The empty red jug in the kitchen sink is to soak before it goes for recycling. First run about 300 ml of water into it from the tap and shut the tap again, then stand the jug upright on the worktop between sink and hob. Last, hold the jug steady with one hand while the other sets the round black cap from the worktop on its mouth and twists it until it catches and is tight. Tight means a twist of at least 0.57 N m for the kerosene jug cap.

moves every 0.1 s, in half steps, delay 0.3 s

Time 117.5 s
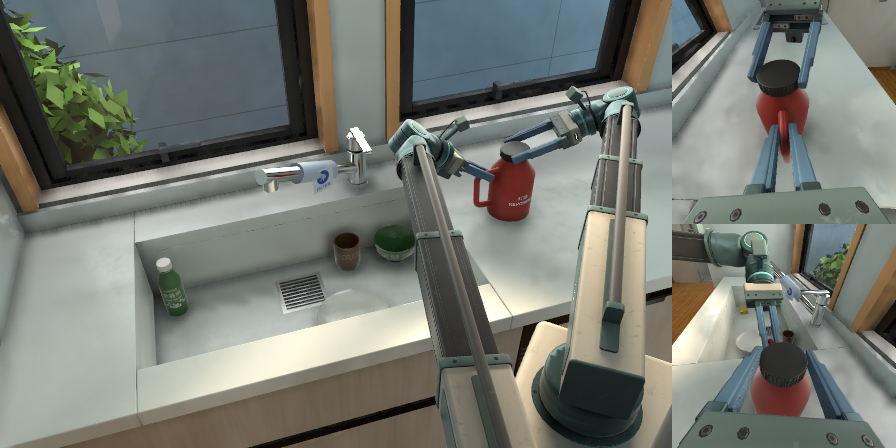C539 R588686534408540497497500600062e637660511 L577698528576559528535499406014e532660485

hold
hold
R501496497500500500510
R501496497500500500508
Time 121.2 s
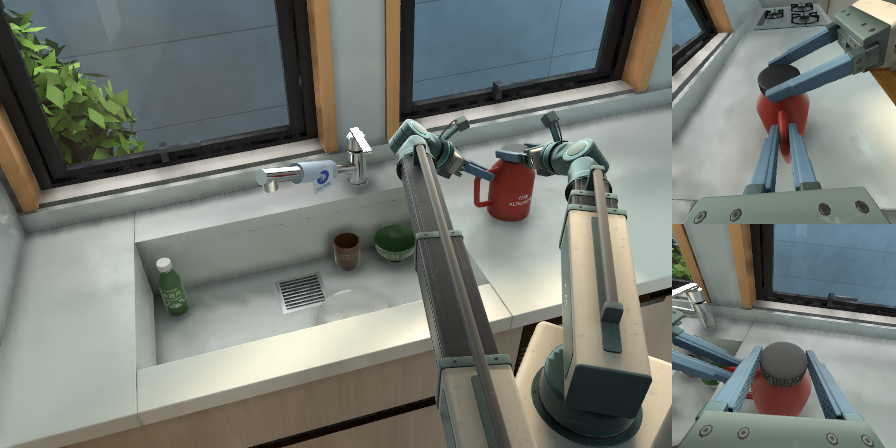C539 R591687538475541588596500527062e602660458 L577697528576558528535499406014e532660485

R504498498499524498500
R504498500497514499500
hold
hold
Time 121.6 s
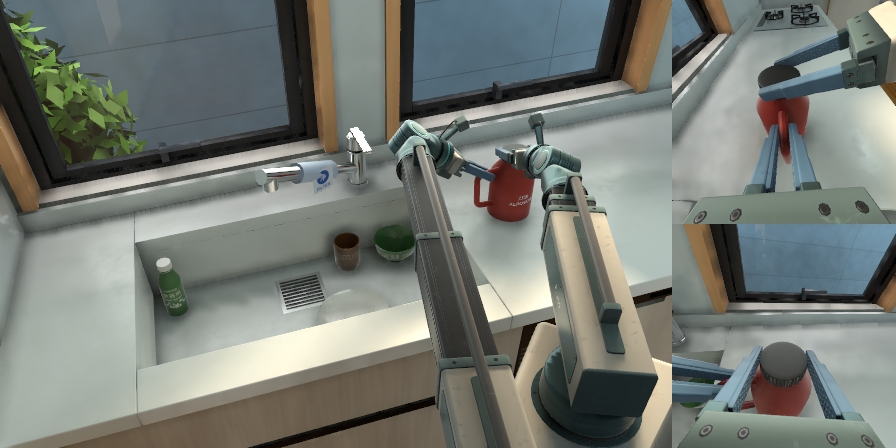C539 R592687538497541591600500503062e592661455 L578697528576558528535499406014e532661485

R498496496
hold
hold
hold
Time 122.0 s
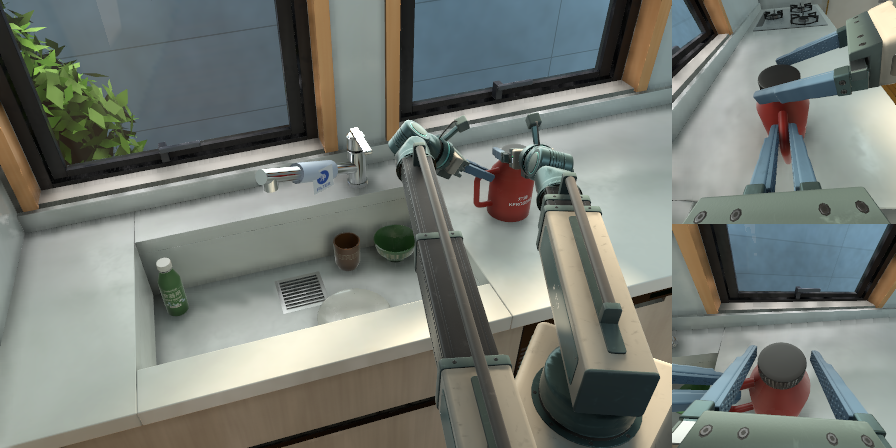C539 R593687538499541591600500501078e591661456 L577697528576558528535500406014e532661485

R498494496500490500500
R496494497500480500500
R496496497498468501500
R494496496498454501500
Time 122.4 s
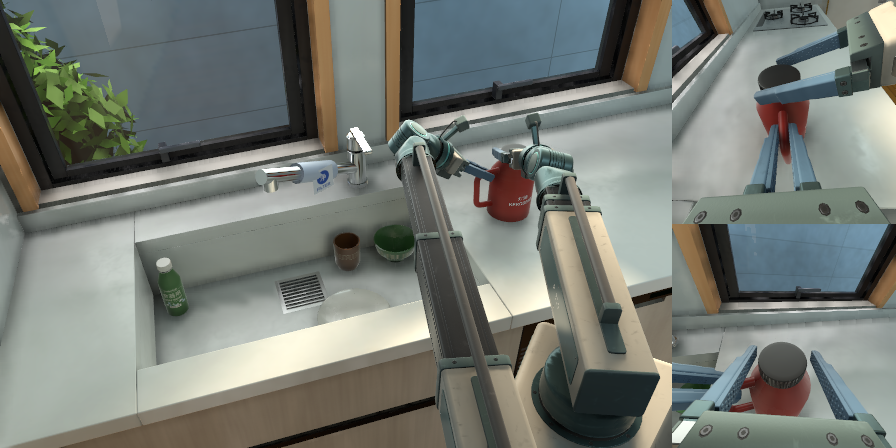C539 R592687538496541591600500504078e592661455 L577697528576558528535500406014e532661485

R492494497500440500500
R489492496500428500500
R488492495500420500500
R489494492500418500500
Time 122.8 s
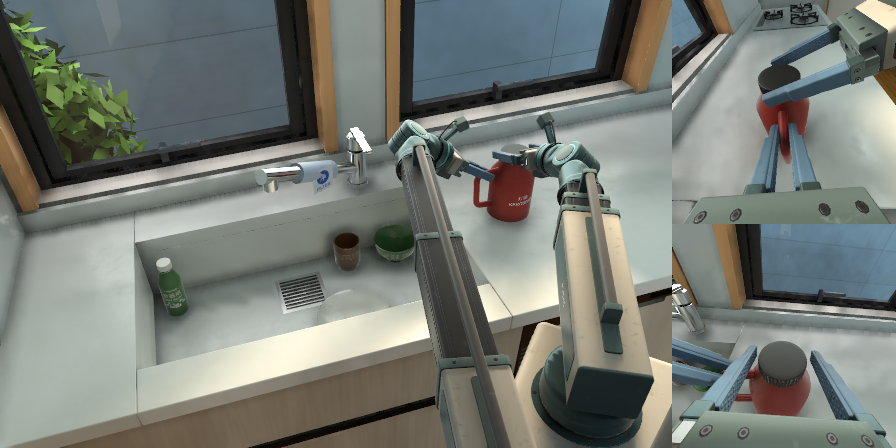C539 R591687537467542585593500536078e605661460 L577697528576558528535500406014e532661485

R490496489500418500500
R493496486499416498500
R495496485497414499500
R498496487497418499460
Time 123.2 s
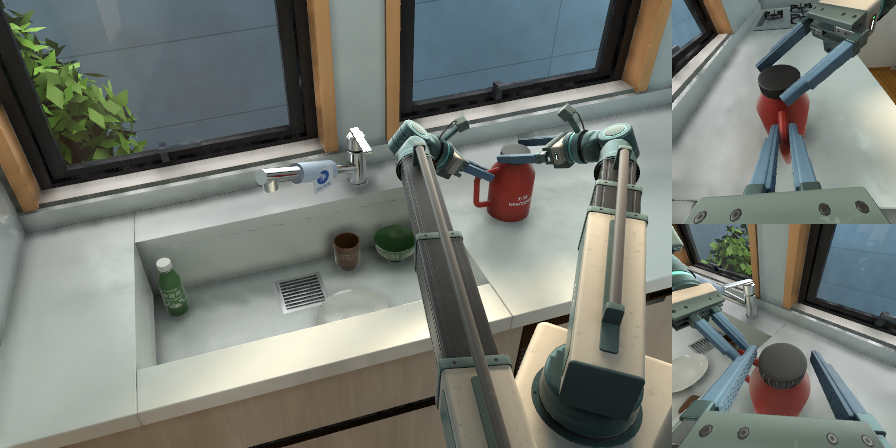C539 R589687536425541552557500582078e627661480 L577697528576558528535500406014e531661485

R499496489499434498460
R498496492499454498460
R497496495499476498500
R498496496499492498500
